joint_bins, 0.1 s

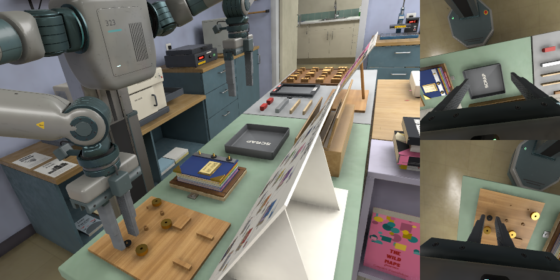R joints 83 71 -105 116 78 -72 42, 479 -424 36, 0 0 -100, -9 100 0, 30. L joints 115 37 -119 130 -83 68 -94, 459 166 191, 0 1 -100, 0 100 1, 121. Torso joints 783. Camera 891 -651 431, -53 73 -42, 83 54 -11

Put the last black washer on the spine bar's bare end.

127 128 128 127 128 128 128 59 128 128 128 128 128 128 128 241 128
